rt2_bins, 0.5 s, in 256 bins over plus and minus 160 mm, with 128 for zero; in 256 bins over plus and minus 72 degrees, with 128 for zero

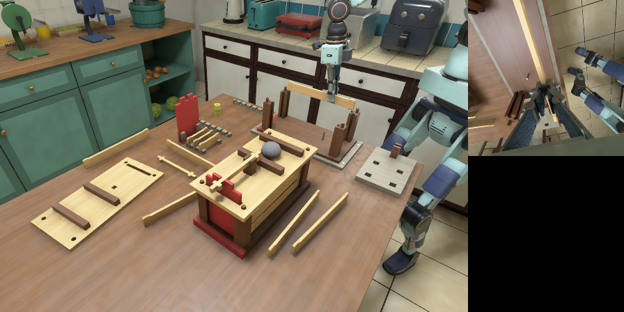R 490 -123 174, -7 13 -99, -86 -50 0, 7. Base. Camera 1165 656 625, -29 -75 -60, -94 35 0

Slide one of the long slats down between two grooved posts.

0 128 129 117 128 128 128 255 128 128 128
